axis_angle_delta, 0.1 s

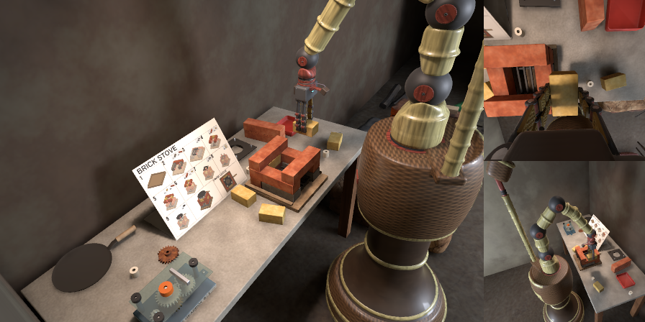R 409 -161 222, 0 -1 -100, -45 -89 1, 54. Base. Camera 356 1072 949, 21 -78 -59, -98 -20 -9

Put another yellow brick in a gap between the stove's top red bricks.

position: 2.4 4.0 -0.1; rotation: 0.92 -0.39 0.09 0.7; gripper: 4.0
base: 0.0 0.0 0.0
